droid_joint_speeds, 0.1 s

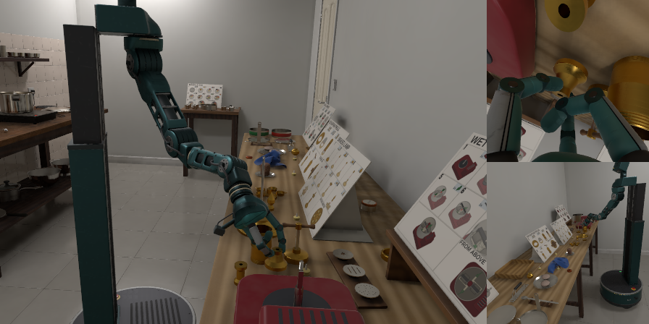R joints 66 40 53 -25 -41 -108, 358 -605 71, 45 -33 -83, 44 89 -11, 25, tips 0 -16 143, -19 -11 99, -21 12 158. Torso joints 683. Base. Camera 28 -1378 535, 29 92 -26, 96 -29 4

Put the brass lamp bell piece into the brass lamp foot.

[0.00, 0.01, 0.00, 0.01, -0.01, -0.01, 0.93, 0.000, 0.000, 0.000, 0.000, 0.000, 0.000, 0.000, 0.000, 0.000, 0.080, 0.000, 0.000, 0.00]
